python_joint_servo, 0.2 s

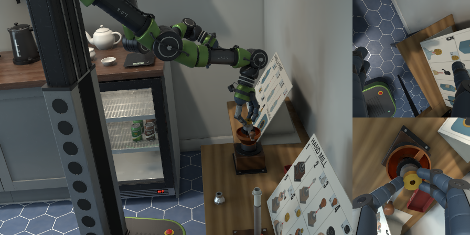R joints -28 37 40 -13 -107 -24, 562 21 198, 7 9 -99, 61 78 11, 19, tips 0 -18 144, 12 17 146, -12 18 146. L joints 64 -1 91 59 -73 79, 393 571 228, 38 18 -91, 88 -37 30, 126, tips 0 75 145, 12 -74 147, -12 -74 147. Torso joints 843. Base. Camera 670 -1432 974, -23 86 -45, 97 20 -10
right.servo_j([-0.496, 0.640, 0.690, -0.228, -1.866, -0.421])
right.gripper.move(0.019)
right.move_thumb(0.000, -0.018, 0.144)
right.move_index(0.012, 0.017, 0.146)
right.move_middle(-0.012, 0.018, 0.146)
left.servo_j([1.115, -0.023, 1.588, 1.022, -1.270, 1.383])
left.gripper.move(0.126)
left.move_thumb(0.000, 0.075, 0.145)
left.move_index(0.012, -0.074, 0.147)
left.move_middle(-0.012, -0.074, 0.147)
torso.move(0.843)
base.move(0.000, 0.000, 0.000)

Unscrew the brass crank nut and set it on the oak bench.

right.servo_j([-0.515, 0.620, 0.729, -0.351, -1.827, -0.644])
right.gripper.move(0.004)
right.move_thumb(0.000, 0.014, 0.126)
right.move_index(0.012, -0.008, 0.134)
right.move_middle(-0.012, -0.009, 0.134)
